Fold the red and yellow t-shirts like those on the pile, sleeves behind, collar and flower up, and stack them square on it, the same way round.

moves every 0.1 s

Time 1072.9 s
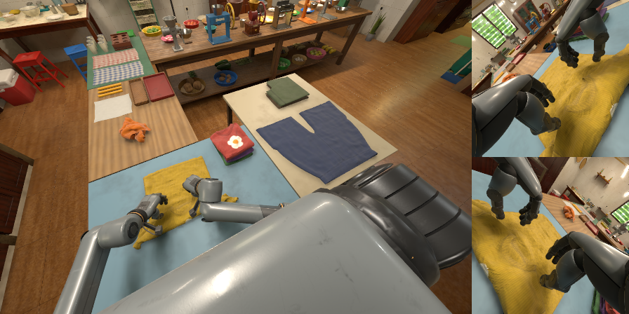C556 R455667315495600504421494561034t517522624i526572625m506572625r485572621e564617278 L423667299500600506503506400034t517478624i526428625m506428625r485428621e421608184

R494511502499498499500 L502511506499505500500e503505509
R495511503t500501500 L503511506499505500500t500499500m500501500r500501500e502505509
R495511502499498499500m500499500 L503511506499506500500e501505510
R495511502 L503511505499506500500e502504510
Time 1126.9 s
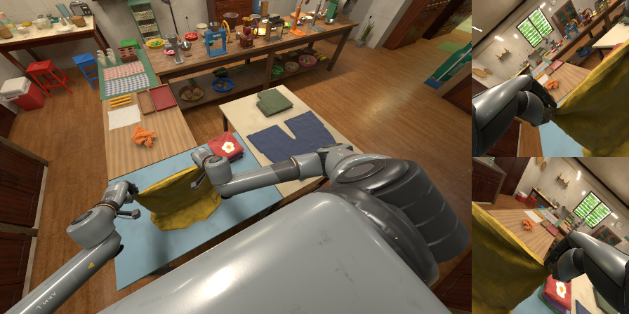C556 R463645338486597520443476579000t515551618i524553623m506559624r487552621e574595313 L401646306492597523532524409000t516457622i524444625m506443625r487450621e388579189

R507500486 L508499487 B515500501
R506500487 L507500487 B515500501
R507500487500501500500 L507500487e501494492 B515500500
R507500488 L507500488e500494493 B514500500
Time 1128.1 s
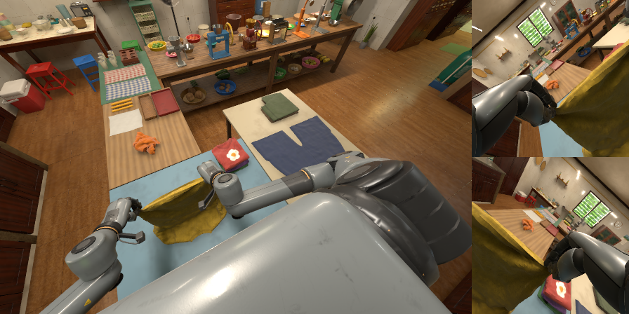C556 R471646323486597520444476579000t515551618i524553623m506559624r487552621e581597307 L409645291492597523532524409000t516457622i524444625m506443625r487450621e391574178

R505500491 L505500491 B510500501
R504499493 L504500492 B509500501
R504500494 L503500494 B508500500
R504500494 L503500494 B507500500
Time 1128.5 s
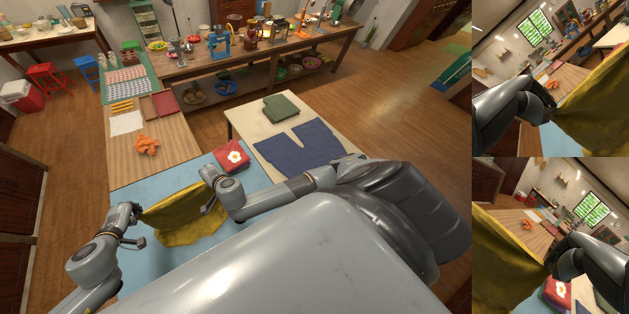C556 R473646320486597520444476579000t515551618i524553623m506559624r487552621e583597305 L411646288492597523532524409000t516457622i524444625m506443625r487450621e392572176

R503500494 L504499494 B507500500
R503500494 L504500495 B506500500
R503500495 L502500496 B505500500
R502500496 L502500496 B504500500
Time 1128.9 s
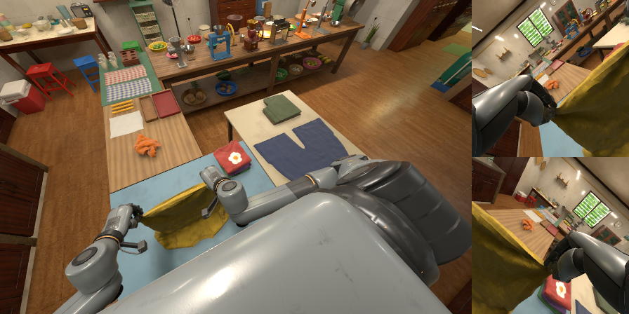C556 R474646318486597520444476579000t515551618i524553623m506559624r487552621e584597304 L412645286492597523532524409000t516457622i524444625m506443625r487450621e393572175

R502500497 L502500496 B504500500
R501500497 L501500497
R501499498 L501499498 B502500500
R501499498
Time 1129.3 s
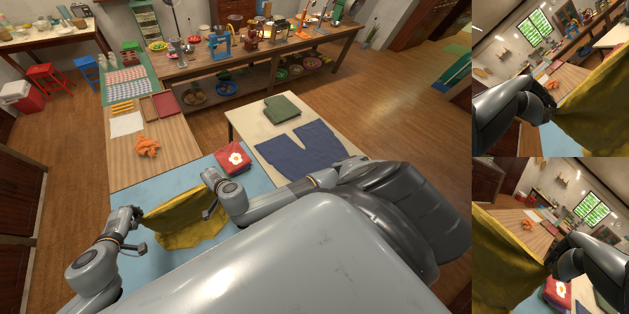C556 R475645317486597520444476579000t515551618i524553623m506559624r487552621e584597304 L413645284492597523532524408000t516457622i524444625m506443625r487450621e393571174

hold
hold
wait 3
R495509509499500499500 L496509509499500500500
R490518518498501499500 L491519518498499499500
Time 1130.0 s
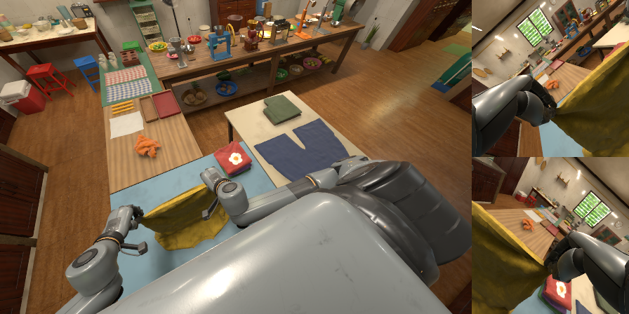C556 R474647318487597519444476579000t515551618i524553623m506559624r487552621e583598305 L412647286492597522532524408000t516457622i524444625m506443625r487450621e393573176

R488522523497501498500 L488522522497499498500
R488522523497500498500 L488522522497499499500
R488522522498500499500e486502508 L489522521497499499500
R489521520498501499500 L490521520497499499500
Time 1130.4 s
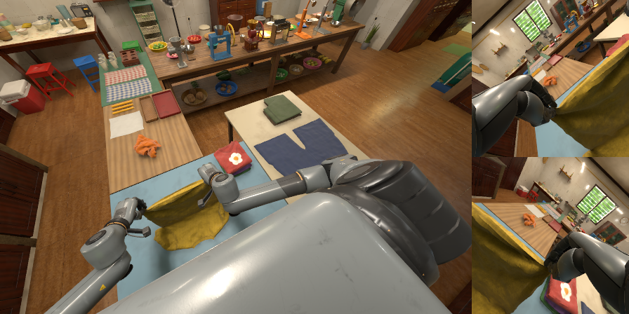C556 R469657327489598515444481580000t515551618i524553623m506559624r487552621e577599307 L407657295494598518534519408000t516457622i524444625m506443625r487450621e393582184

R489520520497501498500 L490520520497499499500
R489521521 L489521520497499499500
R489521522498500499500 L489521521497499499500
R488521522497501498500 L488521522e500511525
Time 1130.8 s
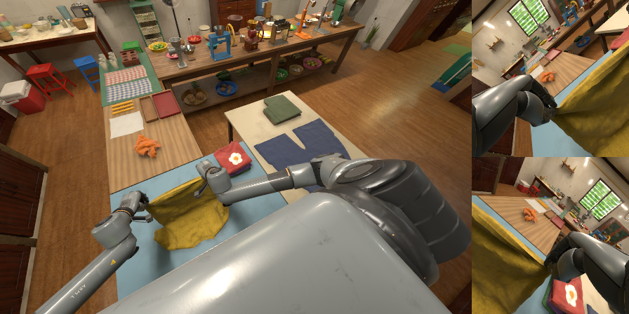C556 R464667337492599512444486582000t515551618i524553623m506559624r487552621e570601310 L402667304495599513536514408000t516457622i524444625m506443625r487450621e393589194

R488521521497501498500 L489521521498500499500e500510525
R489519519498500499500 L490520519497499499500
R494511511 L494511511
R499503503
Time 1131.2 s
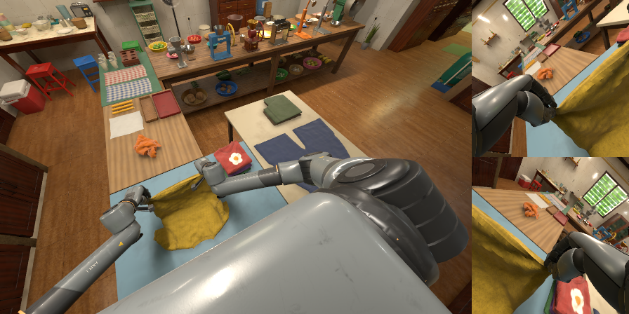C556 R460674344494599508444490582000t515551618i524553623m506559624r487552621e563602311 L398674312496599510537510408000t516457622i524444625m506443625r487450621e394593203

R501500499
L501499498
hold
hold
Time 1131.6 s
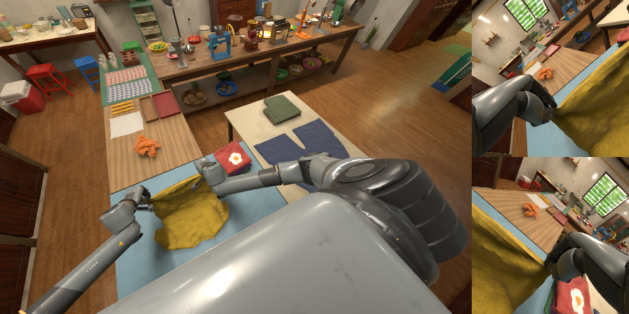C556 R459674344494599509444489582000t515551618i524553623m506559624r487552621e562603312 L398674312496599510537511408000t516457622i524444625m506443625r487450621e393593204

L499501501
L499501501
hold
hold
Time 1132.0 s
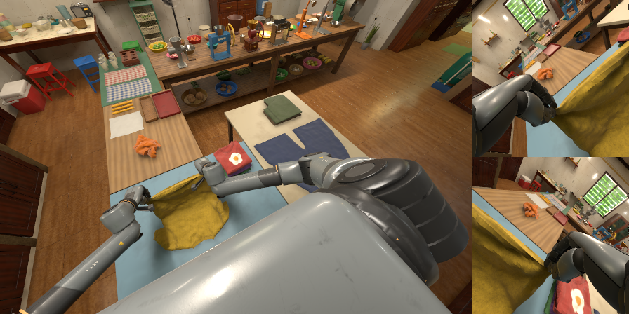C556 R459675344494599509444489582000t515551618i524553623m506559624r487552621e562603311 L398674312496599510537511408000t516457622i524444625m506443625r487450621e394593203

hold
hold
hold
R500499500
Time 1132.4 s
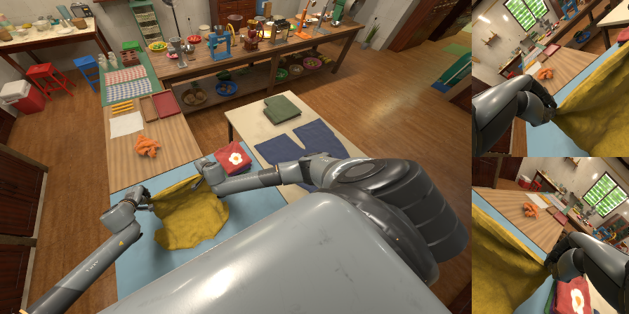C556 R459674344494599509444489582000t515551618i524553623m506559624r487552621e562603311 L398674312496599510537511408000t516457622i524444625m506443625r487450621e394593203

Re500500504 Le498501500
Re501503505 Le496502499
Re502506503 Le496503499
Re502507503 Le496504499
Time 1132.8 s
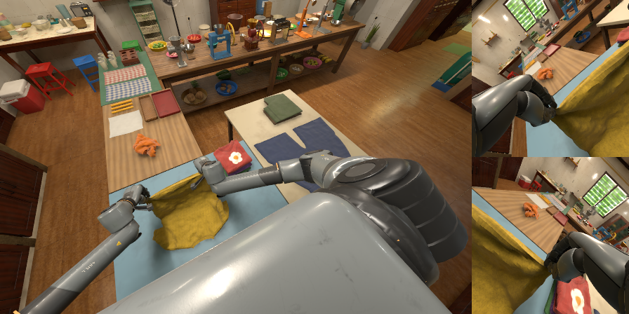C556 R459671344494599509444489582000t515551618i524553623m506559624r487552621e563601312 L398672312496599510537511408000t516457622i524444625m506443625r487450621e392591203

Re502508504 Le495505498
Re503509504 Le495505498
Re503510504 L500499500e494506498
Re503511504 Le494506498
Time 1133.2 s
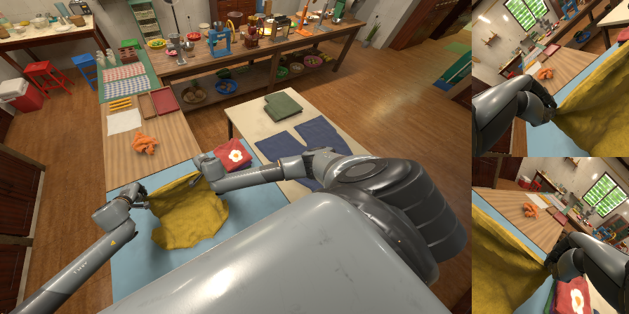C556 R459665344494599509444489582000t515551618i524553623m506559624r487552621e564599314 L398665312496599510537511408000t516457622i524444625m506443625r487450621e390588202

Re503513504 L500499500e493507498
R500499500e503513505 Le493508498
Re503514505 Le493509498
Re503514505 Le493508499
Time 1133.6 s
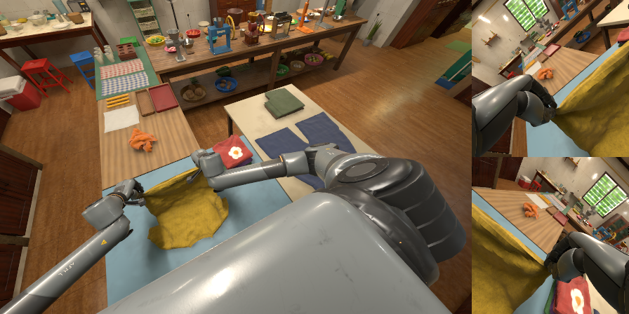C556 R459657344494599509444489582000t515551618i524553623m506559624r487552621e566596316 L398657312496599510537511408000t516457622i524444625m506443625r487450621e387583202

Re502514505 Le493508499
Re502514505 Le494508499
Re502514505 Le494508499
Re502514505 Le494508499
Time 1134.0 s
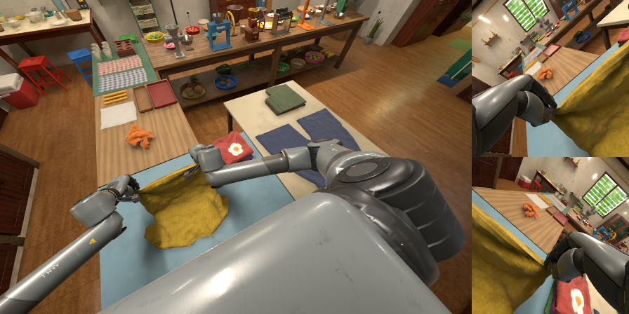C556 R459648344494599509444489582000t515551618i524553623m506559624r487552621e567593318 L398648312496599510537511408000t516457622i524444625m506443625r487450621e385578201

Re501515505 Le495509499
Re501515505 Le495508499
Re501515505 Le495508499
Re500515505 Le495508499
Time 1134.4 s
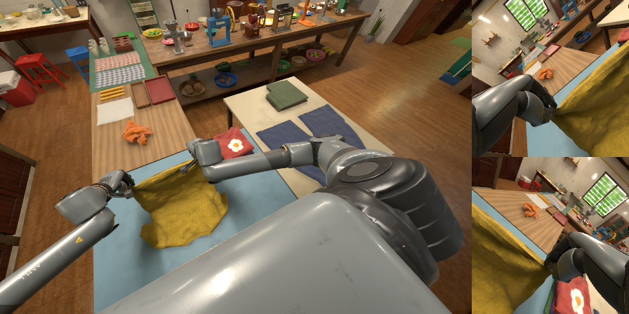C556 R459638344494599509444489582000t515551618i524553623m506559624r487552621e567591320 L398638312496599510537511408000t516457622i524444625m506443625r487450621e382572200

R501500499e500515505 L500500500e495508499
Re500515505 Le496508500
Re499515505 Le496508500
Re498514505 L500500500e496508500
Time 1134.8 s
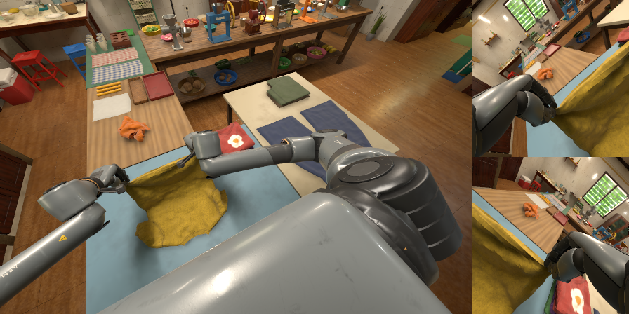C556 R460629344494599509444489582000t515551618i524553623m506559624r487552621e568588322 L398629312496599510537511408000t516457622i524444625m506443625r487450621e380566200

Re498514505 Le497507500
Re498512505 Le497506500
Re498510504 Le498505500
R500500500e498508503 Le499504500
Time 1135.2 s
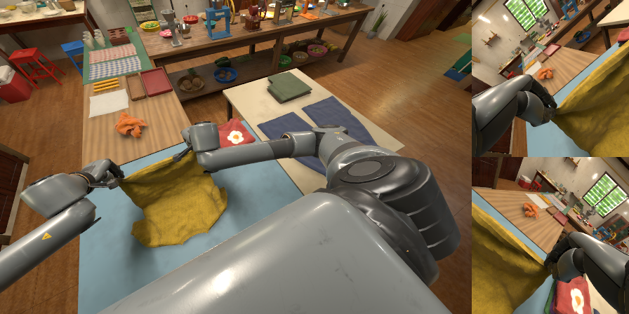C556 R459621344494599509444489582000t515551618i524553623m506559624r487552621e567586324 L398622312496599510537511408000t516457622i524444625m506443625r487450621e379562200

Re498507502 Le499504500
L500501500
Re499504502 L500501500e499503500
R500501500
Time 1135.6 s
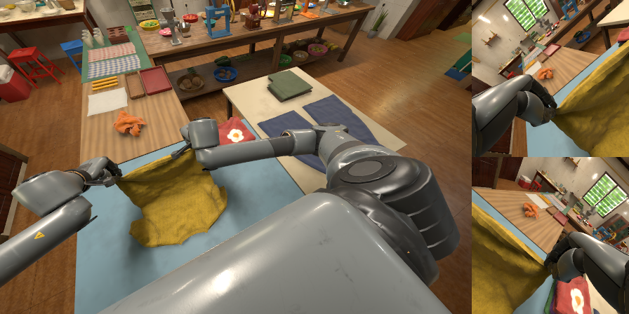C556 R459619344494599509444489582000t515551618i524553623m506559624r487552621e567585325 L398619312496599510537511408000t516457622i524444625m506443625r487450621e379560200

hold
hold
hold
R495511509499501499500 L495512509499500500500
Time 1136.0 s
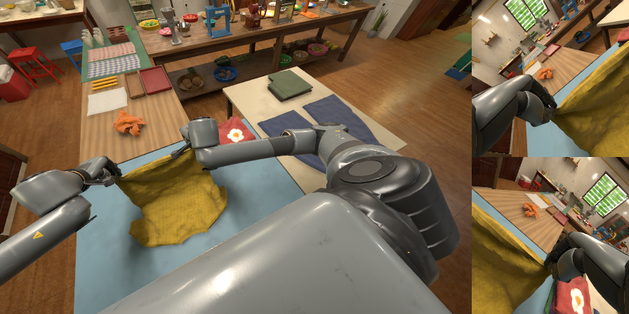C556 R459619345494599509444489582000t515551618i524553623m506559624r487552621e567586326 L397619313496599510537511408000t516457622i524444625m506443625r487450621e379560200

R490522519498501499500 L490523519498500499500
R487527524498501499500 L488527523497500499500
R488527524498501499500 L488526523498499499500
R489525521498500499500 L489525522498499499500
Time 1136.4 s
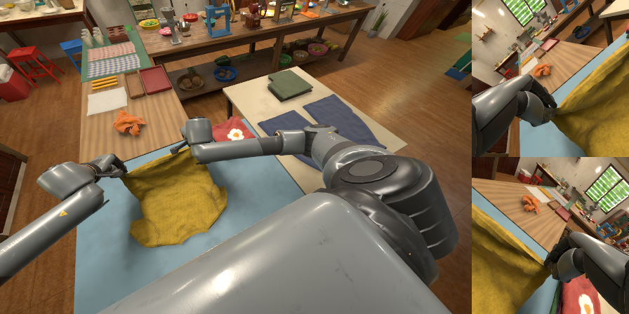C556 R454631354497600505446494584000t515551618i524553623m506559624r487552621e562588325 L393631322498600506538506408000t516457622i524444625m506443625r487450621e380569208

R490525521498500499500 L490525521
R489525522498501499500 L489525521499500500500
R488525522498501499500 L489525521498499500500
R489524521498501498500 L489524521497499499500
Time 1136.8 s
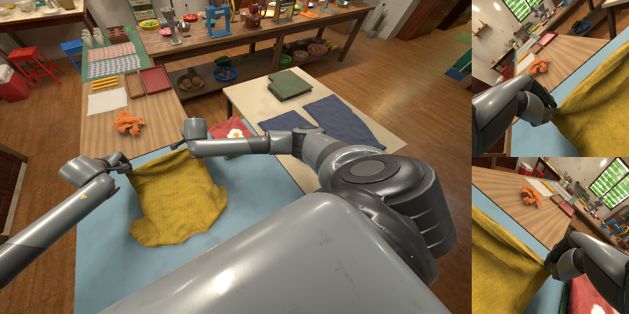C556 R449642364499600502446498584000t515551618i524553623m506559624r487552621e554589326 L388642332499600502539503408000t516457622i524444625m506443625r487450621e382577218

R490522520497501498500 L490523520496499498500
R490522519497501498500e479498503 L490522520496499499500
R490522520497501498500 L490522520497500499500
R490522520497501498500 L490522519497499498500
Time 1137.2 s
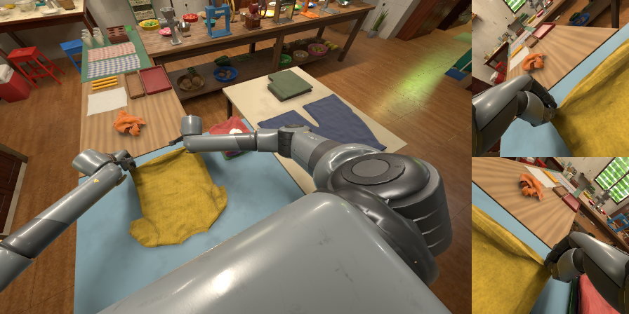C556 R445651373503600497447504585000t515551618i524553623m506559624r487552621e544589327 L383652340502600496539496408000t516457622i524444625m506443625r487450621e386581230

R490521518497501498500 L490520518496499499500
R494512511498500499500 L494512511
L498503503500500500500
hold
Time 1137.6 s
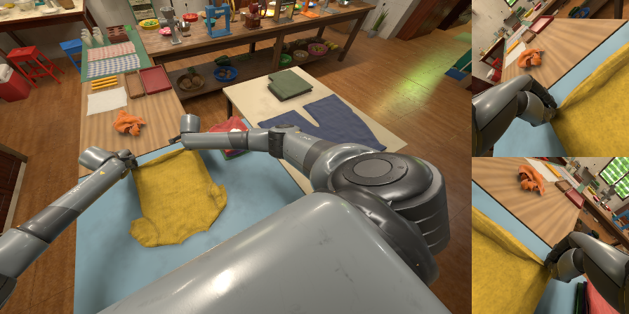C556 R443656377504600494448508585000t515551618i524553623m506559624r487552621e537588326 L381656344503600493540493409000t516457622i524444625m506443625r487450621e389583237

hold
hold
hold
R500501501
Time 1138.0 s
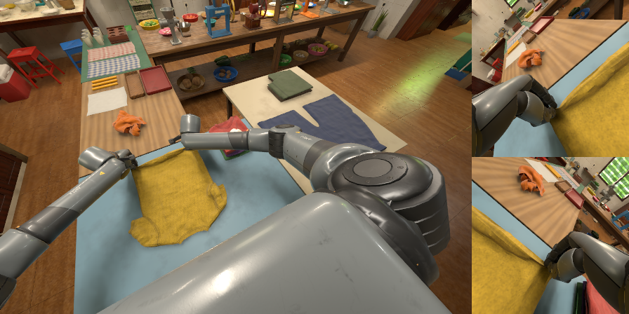C556 R443656377504600494448507585000t515551618i524553623m506559624r487552621e537588326 L381656344503600494540493409000t516457622i524444625m506443625r487450621e389583237

L501500500
hold
hold
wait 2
R500500500
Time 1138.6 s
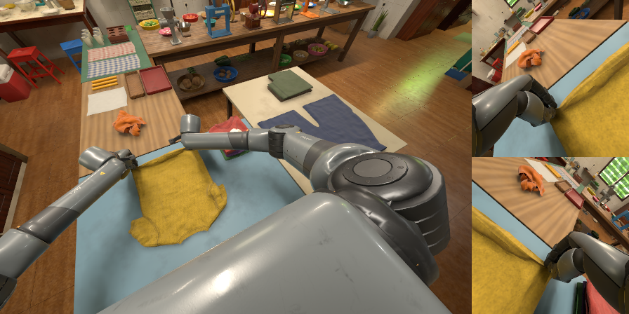C556 R443656377504600494448507585000t515551618i524553623m506559624r487552621e537588326 L381656344503600494540493409000t516457622i524444625m506443625r487450621e389583237

hold
R499503501498500499500 L499503501498500499500
R498508503496501498500 L498508503495499498500
R498512505495501497500 L497512505494499498500e505497517
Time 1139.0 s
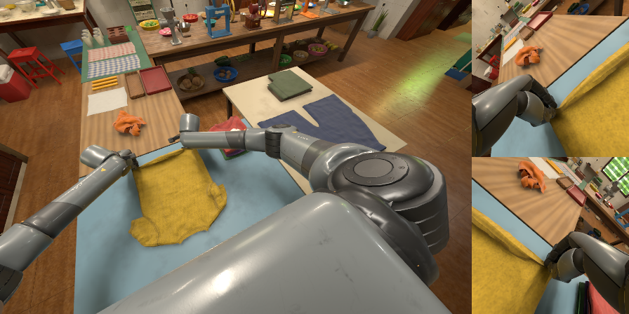C556 R442658378506599490449512585000t515551618i524553623m506559624r487552621e534588326 L381658345505599489541488409000t516457622i524444625m506443625r487450621e390583240

R498513505494501496500 L497513505494499498500
R498512504494501496500 L498511504494499497500
R498511503494501497500 L498511504494500497500
R498508503496500498500 L498508503496500498500
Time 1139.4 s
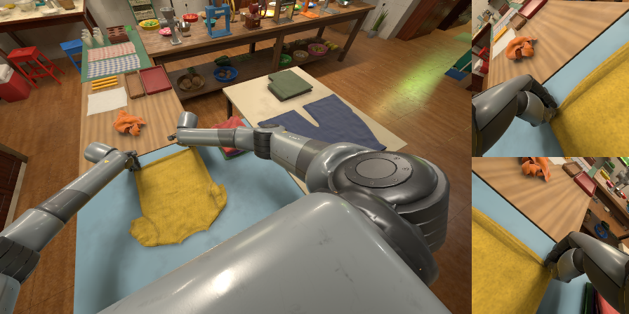C556 R441664379511598481451522584000t515551618i524553623m506559624r487552621e526587325 L380664347509598480540478411000t516457622i524444625m506443625r487450621e393583248

L500503501498500500500
hold
hold
hold
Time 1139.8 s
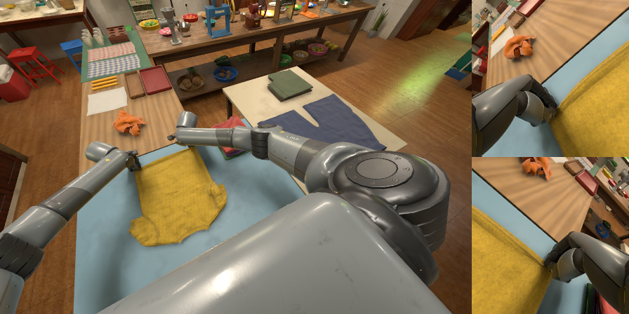C556 R441664379512597481450523584000t515551618i524553623m506559624r487552621e523586324 L380664347509597479541478411000t516457622i524444625m506443625r487450621e394583249

hold
hold
R501499499
R501499499
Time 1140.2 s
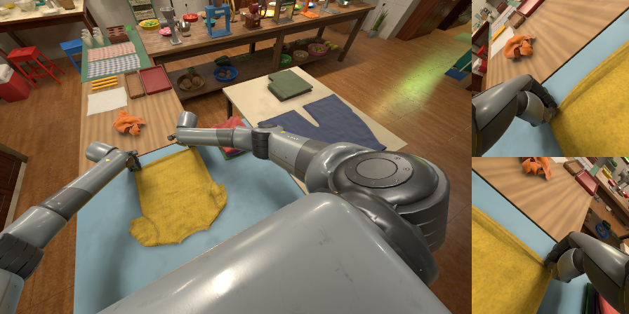C556 R442664379512597481450523584000t515551618i524553623m506559624r487552621e524586324 L380664346509597479541478411000t516457622i524444625m506443625r487450621e394583249

hold
hold
R499500501t505516492i499486494 L499500501t505474486i498520491
R498501502t504507497i499491497m500493497r500502500 L499501502t504482492i499515494m500507497r500498500
R498501503t502490503i500503500m500500499r499508500 L499501503t502500499i500501498m500499499r499490500
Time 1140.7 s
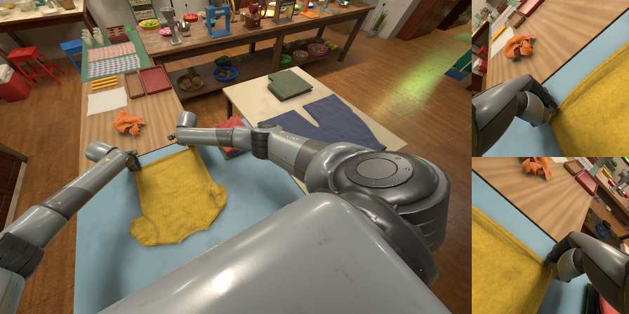C556 R441664380512597481450523584000t515551618i524554623m506559624r487553621e523586324 L379664347509597479541478411000t516457622i524444625m506443625r487450621e394583250

R499501503t501484505i500505501m500501500r499507500 L499500503t501506502i500498500m500499500r499493500
R499500503t501476505i501511501m500507500r499510500 L499500503t501514502i501491500m500494500r499492500
R499500503t502484504i500505501m500503500r500503500 L499500503t501510502i500495500m500497500
R498499504503500502500t501489501i501508500m500507500r499507500 L498500504503500501500t501511501i501491500m500493500r499492500
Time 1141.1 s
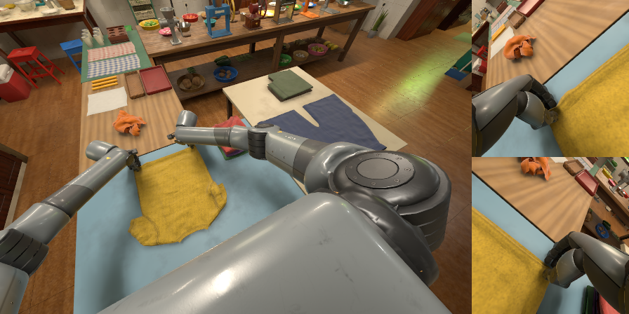C556 R441664381512597481450523584015t516531623i525562625m506563624r486562621e521585324 L379664348509597479541477411013t517468624i525439624m506438625r486441621e395583251

R498498505506500503500t501498500i500502500m500502500r500502500 L497499506506500503500t500502500i500496500m500499500r500497500
R498498505507500504500t500496500i500505500m500505500r499505500 L497498506507500503500t500505500i501492501m500494500r499493500
R497497505507500504500t500498500m500502500 L498496505507500503500t500501500i500498501m500499500r500497500
R500490502506500503500t500497500i500503500m500503500r500504500 L499490501507500503500t500504500i500497500m500496500r500495500
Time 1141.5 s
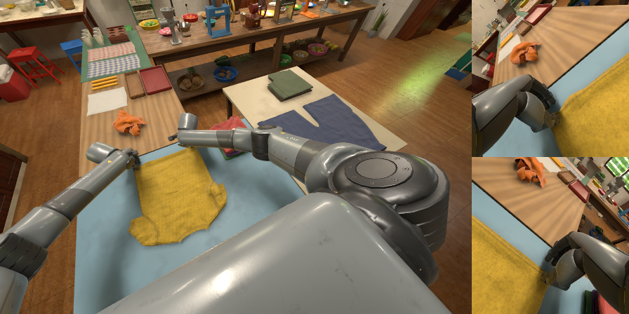C556 R439663384506599490449512585024t517526624i525567625m506567624r486567621e524587324 L377663351505599489541488410023t517473624i525432625m506434625r486434621e395584249

R501483497504500503500t500498500i500502500e519499507 L501483497505500502500t500502500i500500499m500499500r500498500
R502480496504500503500i500502500e520497508 L502479495504500502500t500503500i500498500m500497500r500497500
R503480496504500502500t500498500i500502500m500502500r500501500 L503479496504500502500t500501500i500499500r500499500
R503480496504500502500m500501500 L502480496504500501500t500502500i500498500m500498500r500498500
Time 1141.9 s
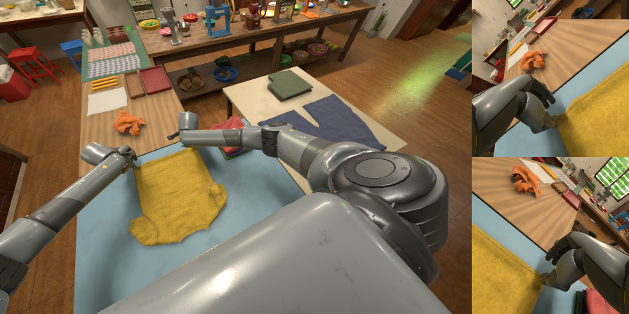C556 R440655383502600497449504586028t517525623i526569625m506569624r485569621e532587327 L378655350501600496542496409027t517475624i526431625m506431625r485431621e390583242

R502481496503500502500 L501482496504500501500
R501489497 L501489498
hold
R499500500500500500500
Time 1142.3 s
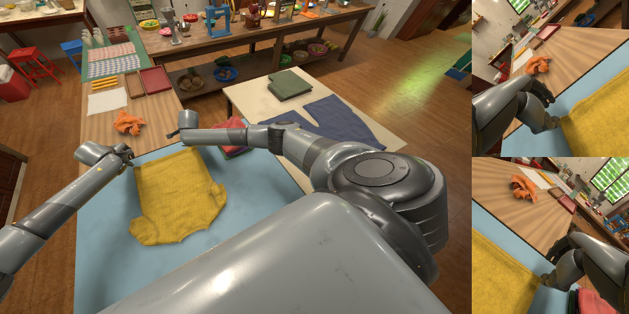C556 R440650382501600500449501586030t517524623i526570625m506570624r485570621e536586328 L378650349500600500542500409030t517476624i526430624m506430625r485430621e388582239

hold
R499500497500499500500 L500500500500501500500
R495498482500493500500 L500500498500505500500e496494498
R491496466500487500500m500501500r500501500 L500500496500510500500m500499500
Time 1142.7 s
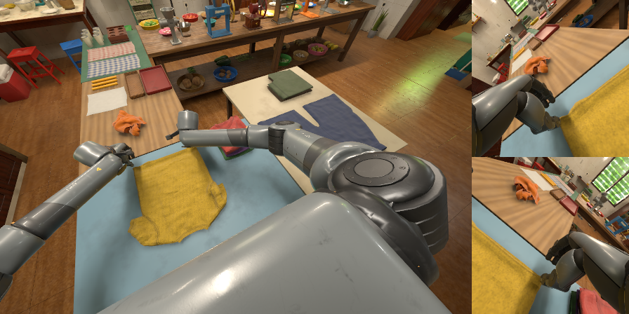C556 R439650378501600500445500584030t517524623i526570625m506570624r485570621e537587327 L378650349500600499539499408030t517476624i526430624m506430625r485430621e388581238

R489494460500485500500 L500499496501513500500
R488495459500484500500 L500499497501514500500
R488495459500484500500 L500500497500514500500
R488495459499484500500t500499500i500501500e503498501 L500501497500513500500t500501500
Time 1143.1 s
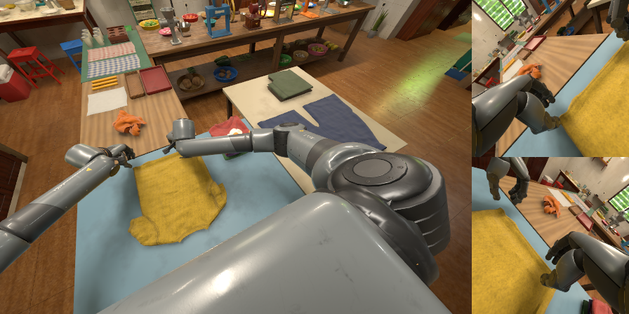C556 R434647360500600501427500568030t517524623i526570625m506571624r485571621e541588327 L379650347500600500519500402030t517476624i526430624m506429625r485430621e385577237

R488495459499484500500e501497502 L499500497500513500500
R488495459500484500500e499498501 L500500496500513500500
R488495459500484500500e497498501 L500500496500513500500
R488495459499485500500r500501500 L500499497499514500500i500499500r500499500
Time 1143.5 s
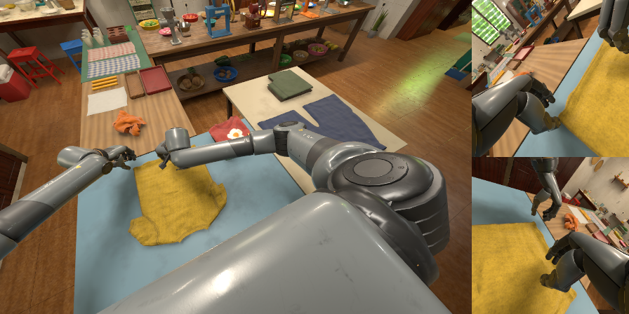C556 R429645342500600501412500548032t517523623i526571625m506571624r485571621e540587328 L378651346500600500499500400031t517477624i526430624m506429625r485430621e384573237

R488495459499485500500 L500500497499514500500
R488496460500484500500 L499500497500513500500
R486500462500484500500 L500501496500513500500
R484505464499485500500 L500499497500514500500
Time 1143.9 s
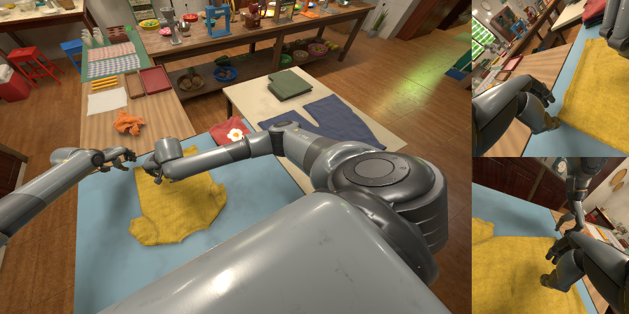C556 R423644324500600500403500526032t517523623i526571625m506571624r485572621e536587327 L378651344499600500478500402031t517477624i526429625m506429625r485429621e383570239

R485508466499486500500 L500499497500514500500
R485507467500486500500 L500500497500513500500
R485507467500486500500 L501502498499512500500
R485507466500486500500e480496496 L501504498499510500500
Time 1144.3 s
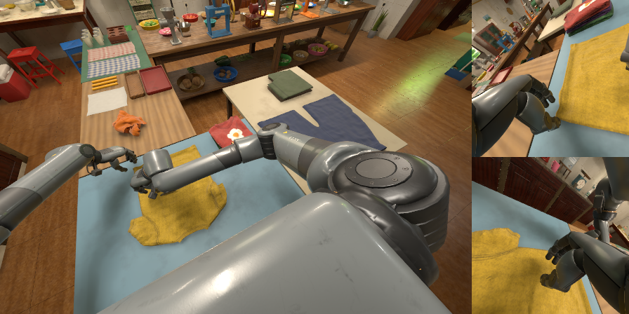C556 R416647309500600500400500504032t517523623i526571625m506571624r485572621e528587325 L378651343500600500459500409031t517477624i526429625m506429625r485429621e384571241

R485508466500485500500 L501505499500510500500
R485507467500485500500 L500505498500510500500
R485507466499486500500 L501505498500510500500
R485507466499486500500 L500505499500509500500
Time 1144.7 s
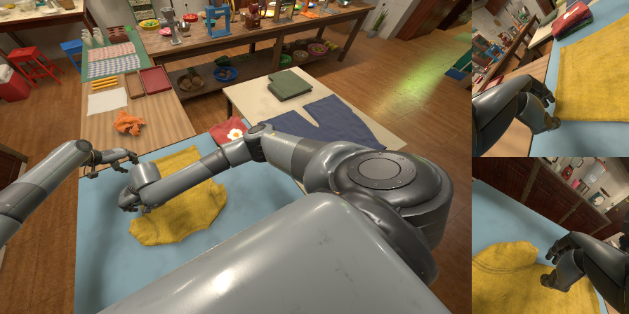C556 R410651294501600500402501482032t517523623i526571625m506571624r485572621e518586322 L379653342500600500445500416031t517477624i526429625m506429625r485429621e387574244

R485507467500486501500 L501505499500509500500
R485507466500486501500 L501504499500510500500
R485507466500485500500 L501504499500510500500
R486507468500486500500 L501505498500509500500
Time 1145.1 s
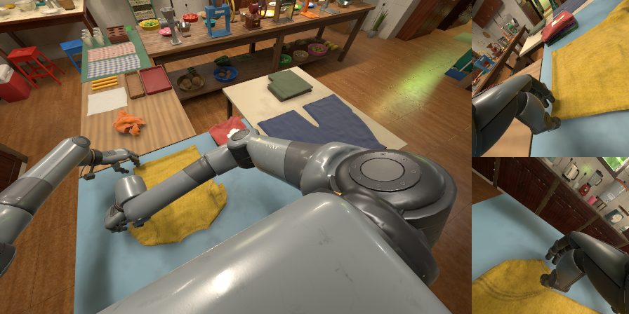C556 R403654279500600500408500460032t517523623i526571625m506571624r485572621e507584316 L379655342500600500434500425031t517477624i526429625m506429625r485429621e390575249

R491504481500492500500
R497501494
hold
hold
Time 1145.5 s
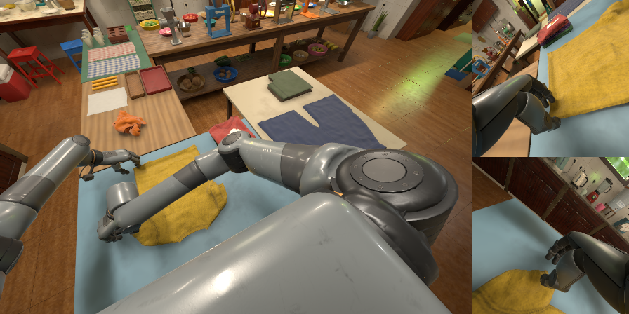C556 R400655274500600500411501454032t517523623i526571625m506571624r485572621e503583313 L379656342500600500430500428031t517477624i526429625m506429625r485429621e391576250

hold
hold
hold
L500499500
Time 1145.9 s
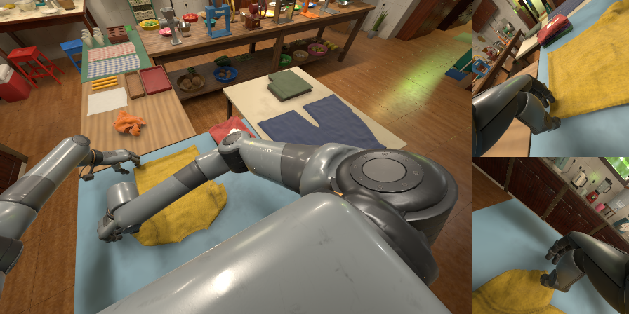C556 R400655274500600500411500454032t517523623i526571625m506571624r485572621e503583313 L379656342500600500431500428031t517477624i526429625m506429625r485429621e391576250

hold
hold
hold
R500507500 L500506500
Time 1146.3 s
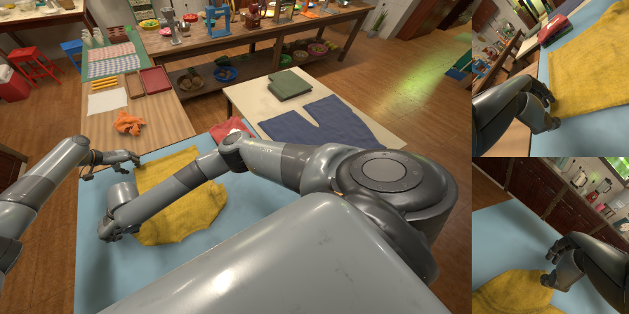C556 R400656274500600500411500454032t517523623i526571625m506571624r485572621e503583313 L379656342500600500431500428031t517477624i526429625m506429625r485429621e391576250

R500514500 L500513500
R501516500 L501516500499501500500
R500515500 L501515500
R500516500 L501514500
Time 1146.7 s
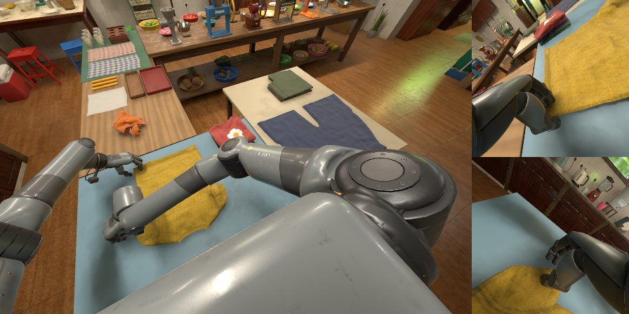C556 R400663274500600500411500454032t517523623i526571625m506571624r485572621e503586310 L380663342500600499430500429031t517477624i526429625m506429625r485429621e395578254

R501515499 L501513500
R500509499 L500508500
Rt500502500i500498500m500498500r500498500 Lt500498500i500502501m500500501r500502500
R500503501t501506500i500497500m500499500r501494500 L500505500t500495499i500501500r501506500
